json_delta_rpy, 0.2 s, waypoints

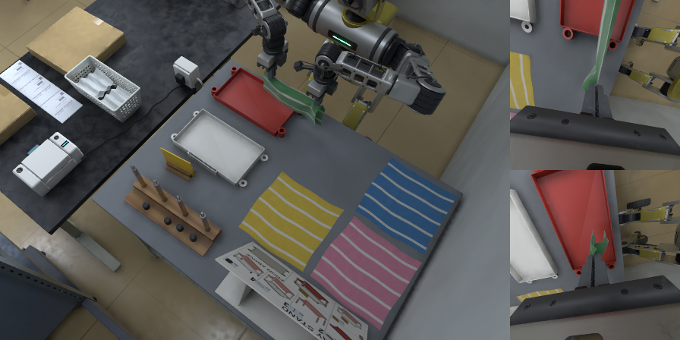R 354 -122 170, 1 0 -100, -100 -3 -1, 3. L 348 70 170, -1 0 -100, -100 -3 1, 2. Base. Camera 1097 405 1236, -35 -29 -89, -62 78 -1

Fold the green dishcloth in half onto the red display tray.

{"right": {"position": {"x": -8.7, "y": -32.0, "z": -1.0}, "rotation": {"roll": -0.2, "pitch": -0.1, "yaw": -0.8}, "grip": 0.05}, "left": {"position": {"x": -7.7, "y": -32.5, "z": 0.0}, "rotation": {"roll": -0.1, "pitch": -0.2, "yaw": -1.1}, "grip": 0.05}, "base": {"forward": 0.3, "left": 0.0, "turn_left": 0.0}}
